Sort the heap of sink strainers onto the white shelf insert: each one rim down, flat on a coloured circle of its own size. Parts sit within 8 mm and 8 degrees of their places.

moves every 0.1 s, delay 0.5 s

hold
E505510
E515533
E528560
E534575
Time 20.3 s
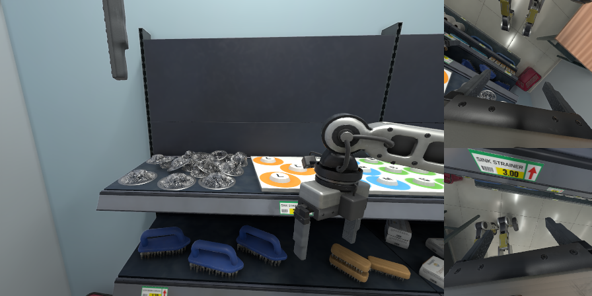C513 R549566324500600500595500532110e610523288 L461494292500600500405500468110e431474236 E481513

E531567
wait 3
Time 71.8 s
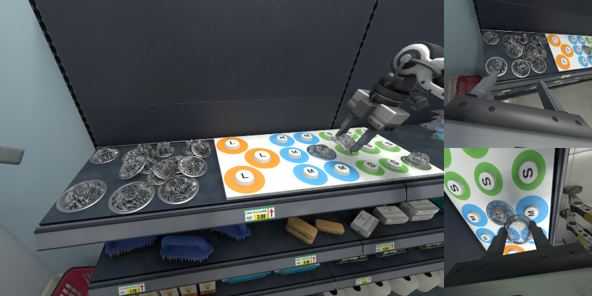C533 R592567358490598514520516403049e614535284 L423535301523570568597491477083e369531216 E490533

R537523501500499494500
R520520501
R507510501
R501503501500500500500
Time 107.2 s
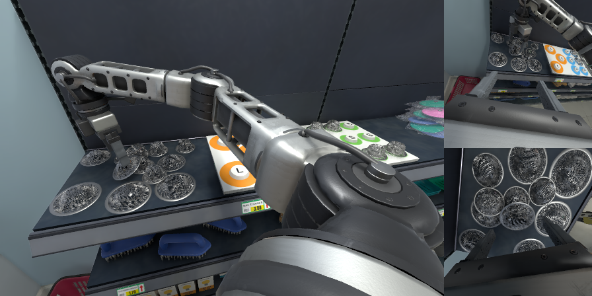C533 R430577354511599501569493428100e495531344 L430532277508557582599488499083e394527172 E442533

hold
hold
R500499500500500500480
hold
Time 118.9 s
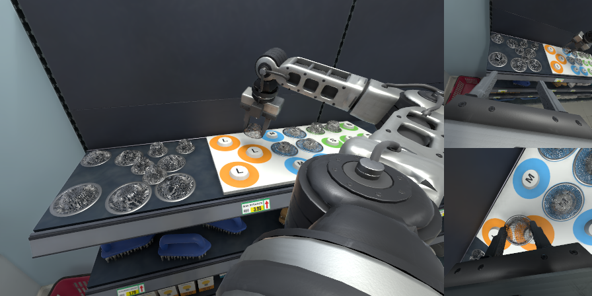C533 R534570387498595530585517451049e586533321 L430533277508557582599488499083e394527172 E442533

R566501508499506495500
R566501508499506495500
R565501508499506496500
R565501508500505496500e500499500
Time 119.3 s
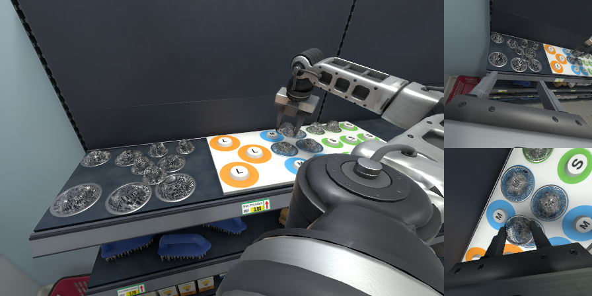C533 R563571390507596528581510443049e592532312 L430533277508557582599488499083e394527172 E442533

R564503508500503497500e498502504
R561507508500502498500e495503510
R548513507
R531517505
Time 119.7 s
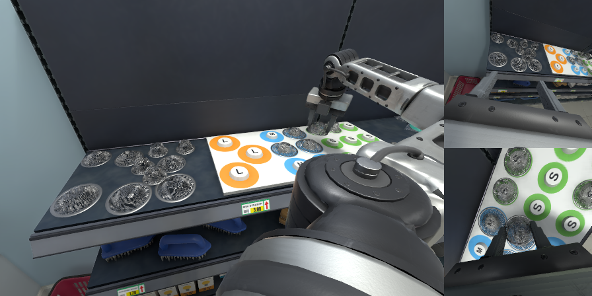C533 R591572393516596525576504435049e594531309 L430534277508557582599488499083e394527172 E442533

R515511503
R504504502500501499500
hold
R499500500
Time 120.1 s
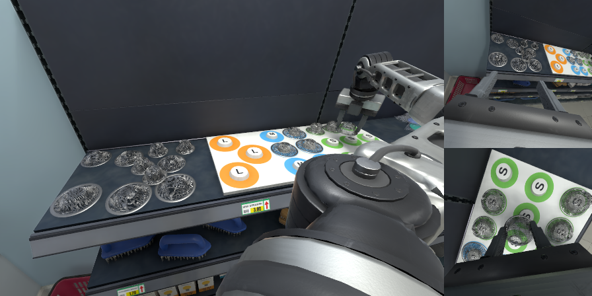C533 R616574395519595523574502433049e592531312 L430533277508557582599488499083e394527172 E442533

R500501500
R499506499
R498512499
R498514499
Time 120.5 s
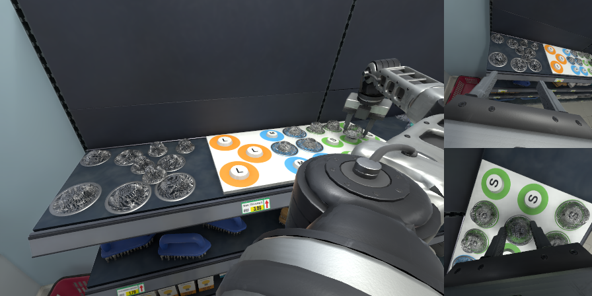C533 R620577396520595523574501432049e591532314 L430533277508557582599488499083e394527172 E442533

R499511500
R500506500
hold
hold
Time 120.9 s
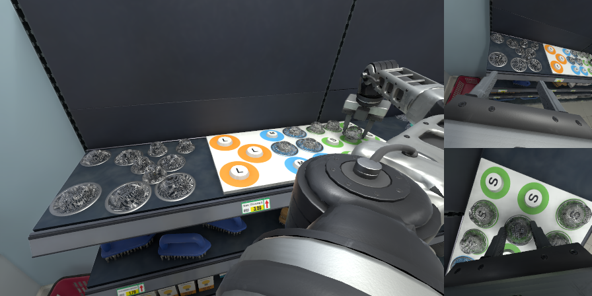C533 R619579396520595523574501432049e592533313 L430533277508557582599488499083e394527172 E442533

R500500501500500500510
R500500501500500500509
hold
hold
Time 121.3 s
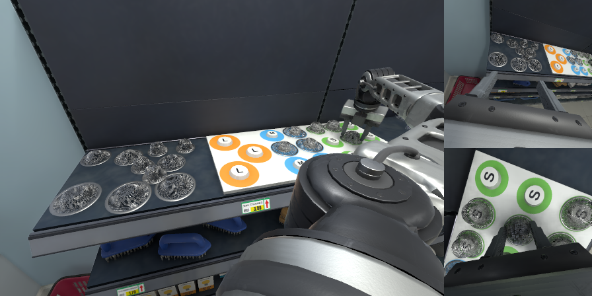C533 R619582396520595523573501432049e592534313 L430533277508557582599488499083e394527172 E442533

R499498500
R496487499
R489475498
R469474496500500501500e503493494
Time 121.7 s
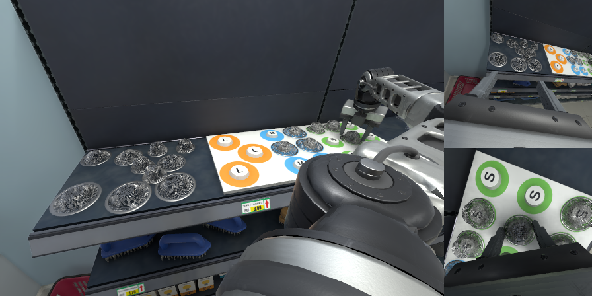C533 R619582396520595523573501432058e592534313 L430533277508557582599488499083e394527172 E442533

R449480494500501501500e504497492 Le500498499
R438489492499502502500e503500495
R435495492499504503500
R434500492498505505500
R432501492497505506500
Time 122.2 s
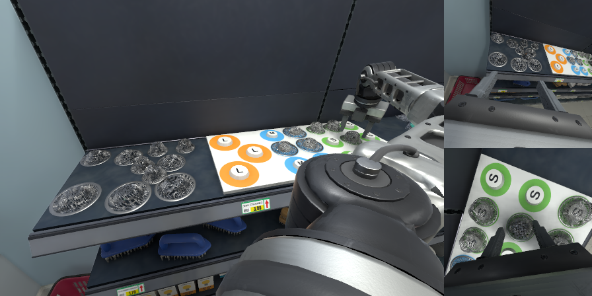C533 R616575395520595523573501432058e592531311 L429532277508557582599488499083e394527172 E442533

R432501491497506506500e491503516
R433500491497507506500e488505520
R433500492497507507500e485504523
R433500491497507507500e482502525
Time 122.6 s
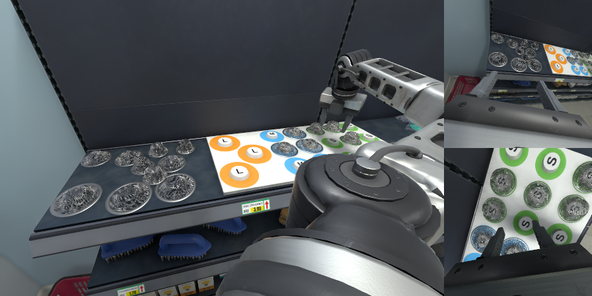C533 R590572393518596522571503429058e593531311 L430533277508557582599488499083e394527172 E442533

R434500491497507506500e480501525
R434500491497507506500e476503528
R434500492496507506500
R433500492496506506500
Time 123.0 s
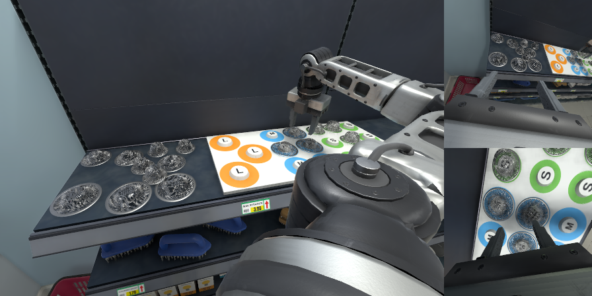C533 R561572389511598517563506423058e588532319 L430533277508557582599488499083e394527172 E442533

R433500491497506505500
R434500491497507505500
R434499492496507505500
R434499492496507506500
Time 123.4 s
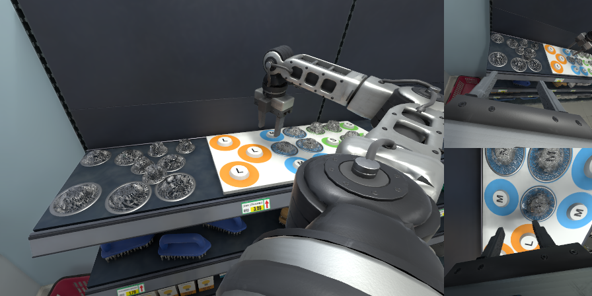C533 R532571386504599512554508416058e578533331 L430533277508557582599488499083e394527172 E442533

R434500491496507506500
R434500491496507505500
R434499492496507505500
R434499492496507505500e448498509 Le500500500
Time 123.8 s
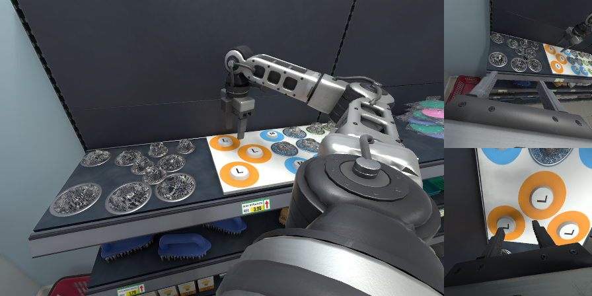C533 R504571382498600507545507411058e562534342 L430533277508557582599488499083e394527172 E442533

R434499492497506504500
R434499492497505504500
R434499492497504503500
R437499493498503502500
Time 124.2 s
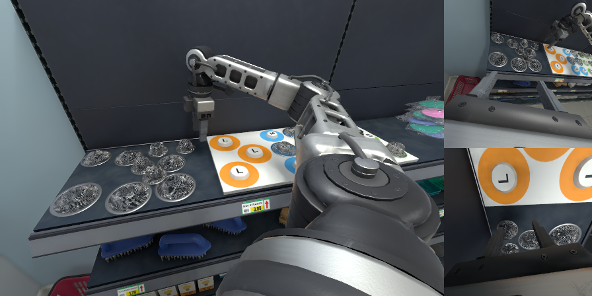C533 R475571379491600501536504407058e541535350 L430533277508557582599488499083e394527172 E442533

R447499493
R459500495
R478500498501500501500
R493500500
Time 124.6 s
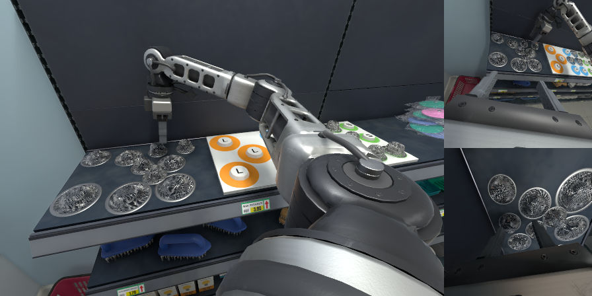C533 R447571376485599496527500404058e516534350 L430533277508557582599488499083e394527172 E442533

hold
hold
hold
hold
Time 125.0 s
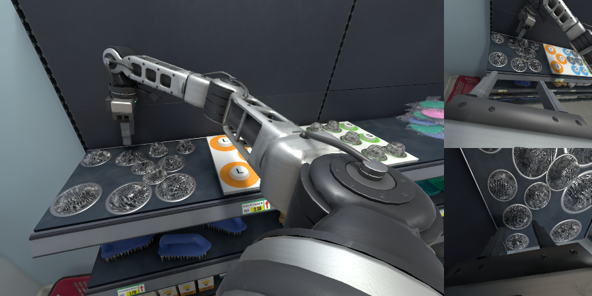C533 R426571373484599495525499403058e498532345 L430533277508557582599488499083e394527172 E442533

R499508500500500500540
R498516500500500500540
R497523499500500500530
R496525499
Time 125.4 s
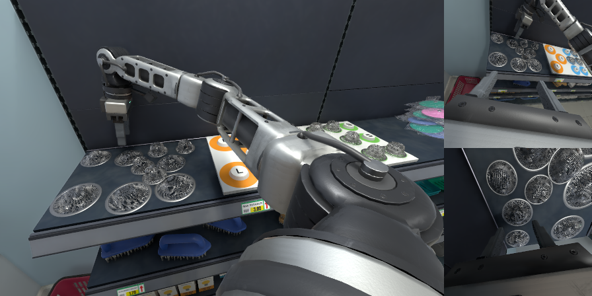C533 R426571373484599496525500403058e498532346 L430533277508557582599488499083e394527172 E442533

R496525499
R496524499
R497520499
R497515499
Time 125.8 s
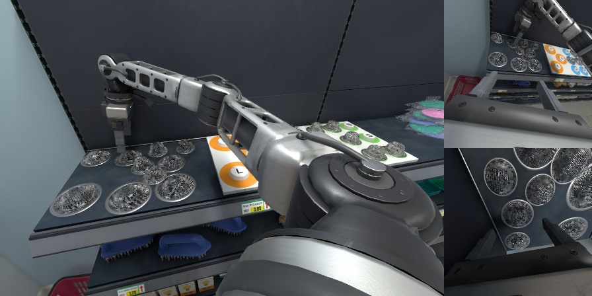C533 R425577373484599496525500403100e498535346 L430533277508557582599488499083e394527172 E442533

R498508500
hold
hold
hold
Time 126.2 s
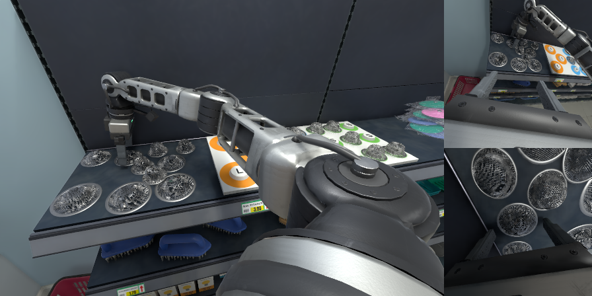C533 R423587372484599496525500403100e498539345 L430533277508557582599488499083e394527172 E442533

R499504500500500500480
hold
hold
hold
hold
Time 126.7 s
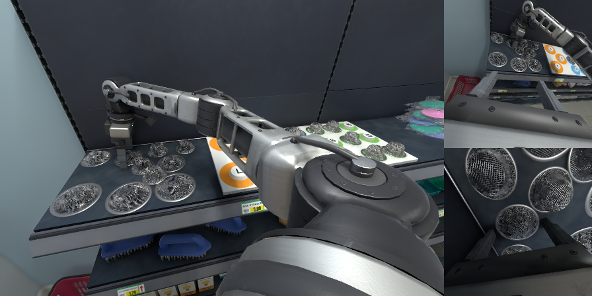C533 R423588373484599496525500403100e497540345 L430533277508557582599488499083e393527172 E442533

R500504500500500500493
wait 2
R501489500
R505474500
R522463499
R543466497500499500500
R558478497500497500500
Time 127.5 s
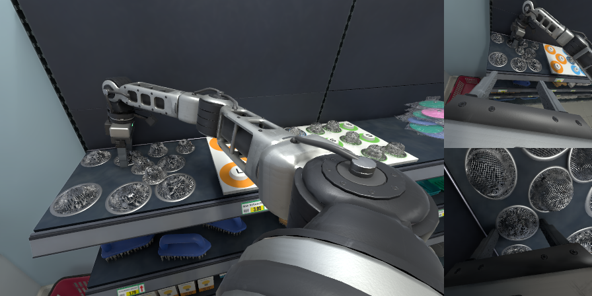C533 R423588373483598496525500403087e497540345 L429533277508557582599488499083e393527172 E442533

R564489496499495500500
R567497496499493499500
R568499495499492499500
R567500495500491499500
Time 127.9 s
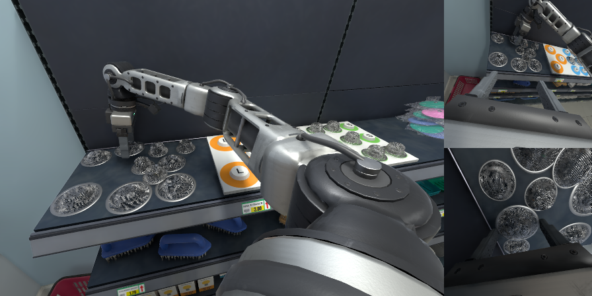C533 R432575372483599496526501403087e507536349 L430533277508557582599488499083e394527172 E442533

R567501496500491499500
R567500496499491499500
R567500496499491500500
R567500496499491500500
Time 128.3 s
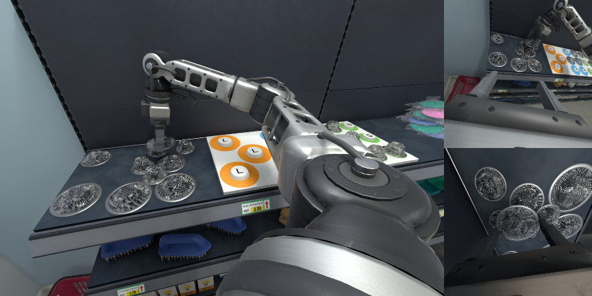C533 R460572370483598495534501406087e535536351 L430533277508557582599488499083e394527172 E442533

R567500495500491500500e552493468
R567500495500491499500e545496466
R566500496499492499500e540496464
R566500496499492499500e536496462
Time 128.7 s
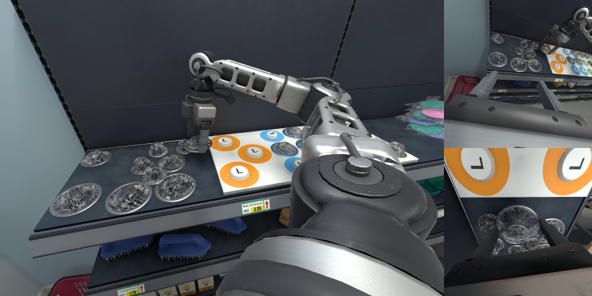C533 R488573368485599493546501411087e560534343 L430533277508557582599488499083e394527172 E442533

R566500496500491500500e532497461
R566500496500491500500e528500461
R566500496500491500500e522497464
R566501496500492499500e518491465
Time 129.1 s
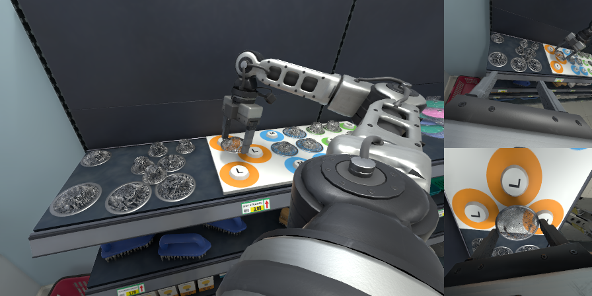C533 R516572366486599491557500418087e580531328 L430533277508557582599488499083e394527172 E442533

R565501497500493499500e514489468
R565503497500494500500e510495475
R562507497500496500500e508501479
R549513497
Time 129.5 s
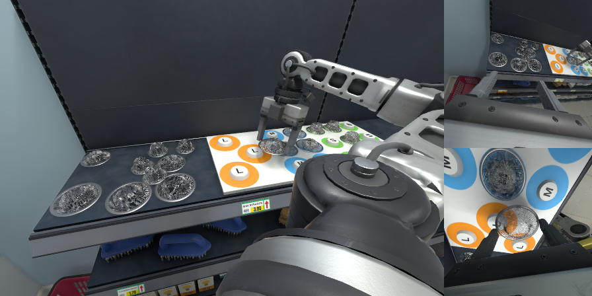C533 R544572364486598489567501426087e592531311 L430533277508557582599488499083e394527172 E442533

R533518498500499499500
R516513499
R505505500
hold
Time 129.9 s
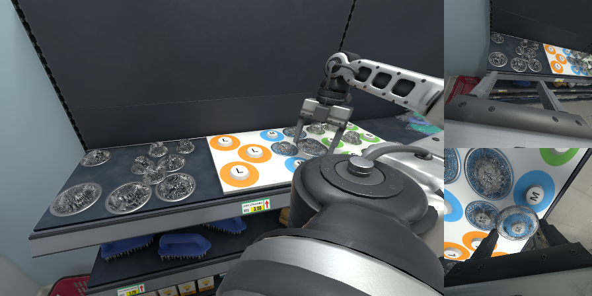C533 R572574362487598488573501432087e597528300 L430533277508557582599488499083e394527172 E442533

R499500500
hold
hold
R499506500
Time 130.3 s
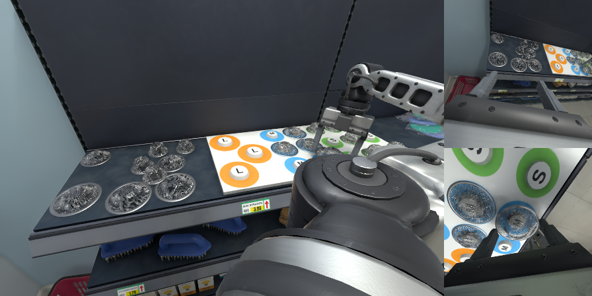C533 R581579361488598487574501432087e598529297 L430533277508557582599488499083e394527172 E442533

R498512500
R499513500
R500511500
hold
R500502500
hold
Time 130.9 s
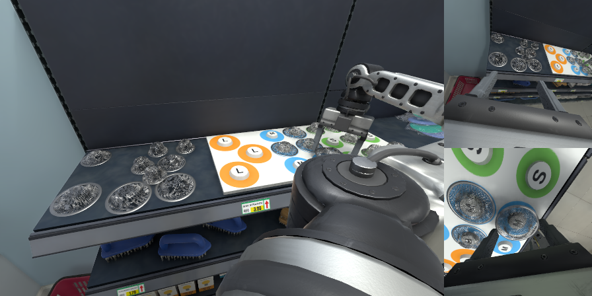C533 R581581361488598487574500432087e598530297 L430533277508557582599488499083e394527172 E442533

hold
R500500500500500500511
hold
hold
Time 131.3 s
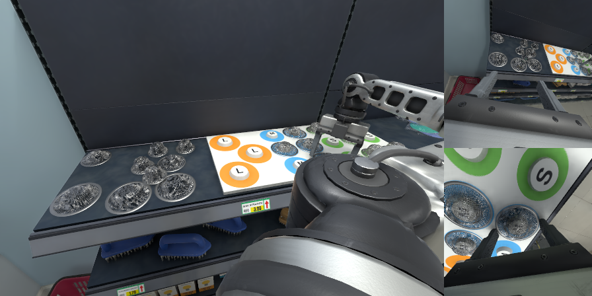C533 R581584361488598487574500432087e598531297 L430533277508557582599488499083e394527172 E442533

hold
R500497500
R497485500
R490474499e499494502
R473472497500501500500e498494505
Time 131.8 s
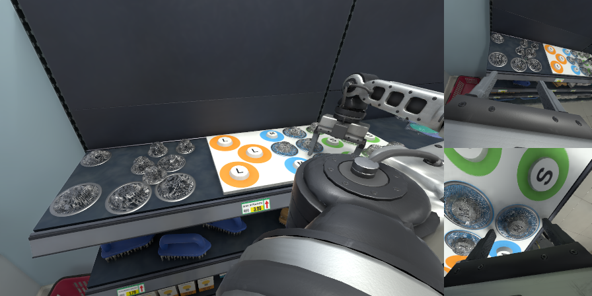C533 R581584361488598488574500432098e598531297 L430533277508557582599488499083e394527172 E442533

R457477495500502499500e497495508
R448486495500504498500e496495511
R445493494500506498500e494496516
R444497494501507498500e492498520
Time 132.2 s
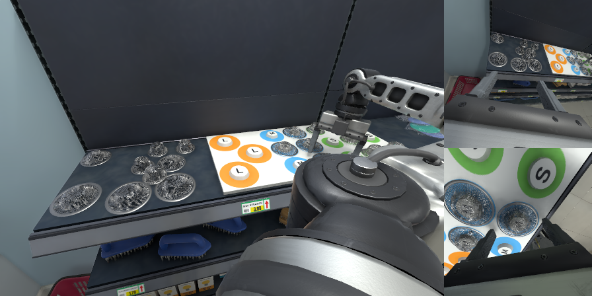C533 R579579361488598488574501432098e598529297 L430533277508557582599488499083e394527172 E442533

R444498495501508498500e491498522
R444499495501509498500e487497527
R444499494501509498500e484498530
R445498494501509497500e479501535
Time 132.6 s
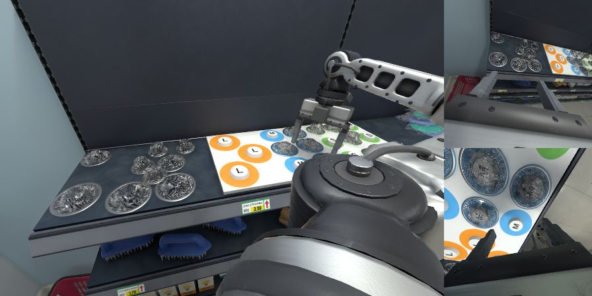C533 R558572359490599489570499428098e597527302 L430533277508557582599488499083e394527172 E442533

R445498495501509497500e475504538
R444498495502509498500e470506539
R444499495502510498500e464510540
R445499494502510498500
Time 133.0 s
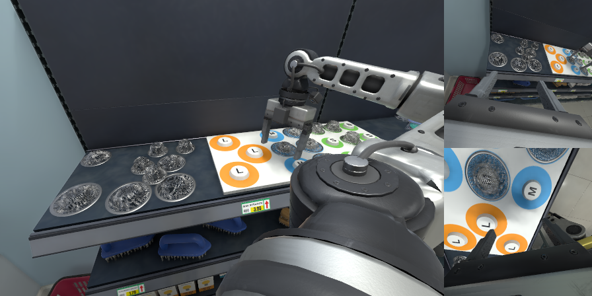C533 R534571357493599492560498420098e591526313 L430533277508557582599488499083e394527172 E442533

R445498495502509498500
R445498494502509498500
R444498494502509498500
R444498494502509498500
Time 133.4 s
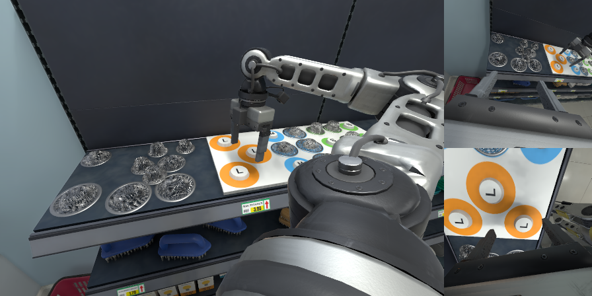C533 R510570355496600495549497413098e578529330 L430533277508557582599488499083e394527172 E442533

R444499494502508498500
R444499494502507499500e440503512
R445499494501505499500e445493507
R451498495501503500500e455487503
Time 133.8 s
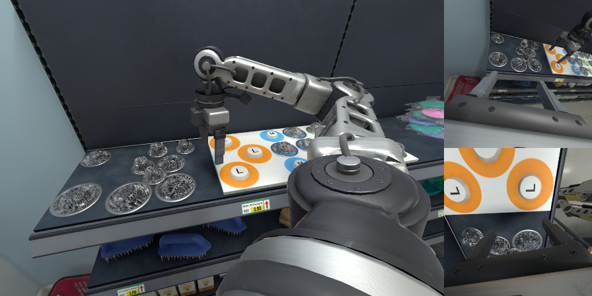C533 R487570353499600498537498407098e556535345 L430533277508557582599488499083e394527172 E442533

R461498496501502500500e464486499 Le500498500
R478499498e481492499
Re494496499
hold
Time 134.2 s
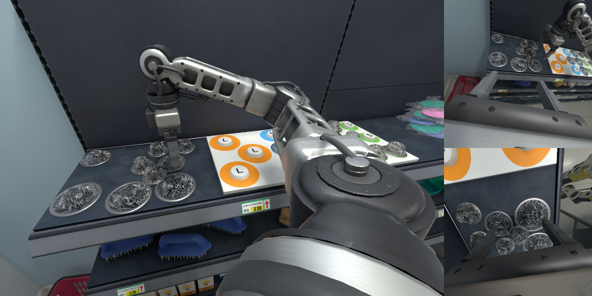C533 R463568350502600500527499404098e530536351 L430532277508557582599488499083e394526172 E442533

R501500500
R500501500500500500465
R500508500
R501515500
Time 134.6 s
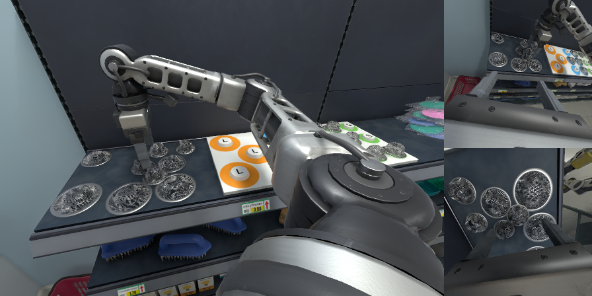C533 R452569349502600501525500403098e520533351 L430533277508557582599488499083e394527172 E442533

R502521500
R502524501500500501500
R501525500
R500524500
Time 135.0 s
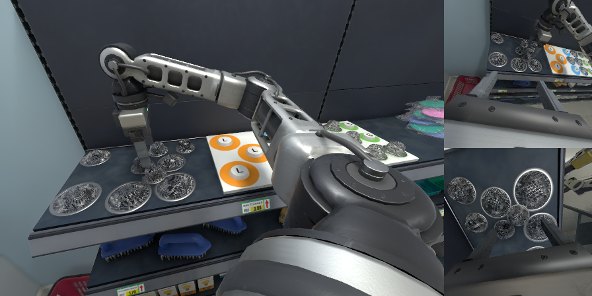C533 R452569349502600501525500403063e521533351 L430532277508557582599488499083e394527172 E442533

R500520500
R500515500
R500508500
hold
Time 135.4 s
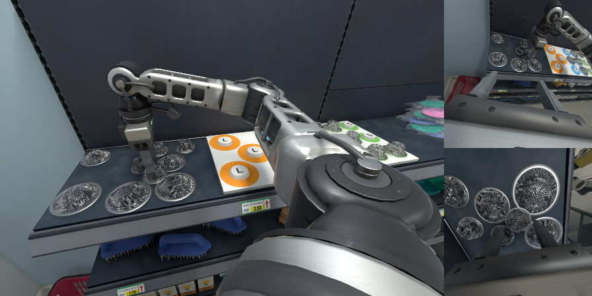C533 R453579349502600501525500403063e523537351 L430533277508557582599488499083e394527172 E442533

R500500500
hold
R501500500500500500478
hold
